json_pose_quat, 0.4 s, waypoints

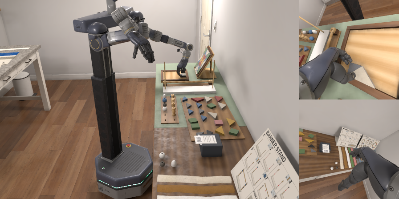R 545 -404 538, 3 0 -100, 100 -9 3, 96, tips 15 -12 123, 21 106 124, 4 106 125, -13 107 122, -28 104 102. L 279 585 46, 5 21 -98, 24 94 22, 35, tips 15 -22 124, 24 -72 125, 6 -72 125, -10 -40 66, -21 -39 59. Base. Camera 1319 -1547 1009, -49 74 -46, 85 53 -4
{"right": {"position": [0.545, -0.404, 0.538], "rotation": [0.011, 0.738, 0.675, 0.012], "gripper": 0.096, "thumb": [0.015, -0.012, 0.123], "index": [0.021, 0.106, 0.124], "middle": [0.004, 0.106, 0.125], "ring": [-0.013, 0.107, 0.122], "little": [-0.028, 0.104, 0.102]}, "left": {"position": [0.279, 0.585, 0.046], "rotation": [0.013, 0.125, 0.986, 0.110], "gripper": 0.035, "thumb": [0.015, -0.022, 0.124], "index": [0.024, -0.072, 0.125], "middle": [0.006, -0.072, 0.125], "ring": [-0.010, -0.040, 0.066], "little": [-0.021, -0.039, 0.059]}, "base": [0.000, 0.000, 0.000]}

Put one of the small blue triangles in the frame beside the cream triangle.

{"right": {"position": [0.544, -0.404, 0.538]}, "left": {"position": [0.300, 0.543, 0.104], "rotation": [0.004, 0.028, 0.998, 0.057], "gripper": 0.036, "thumb": [0.015, -0.021, 0.124], "index": [0.024, -0.073, 0.125], "middle": [0.006, -0.073, 0.125], "ring": [-0.010, -0.040, 0.065], "little": [-0.021, -0.040, 0.059]}}
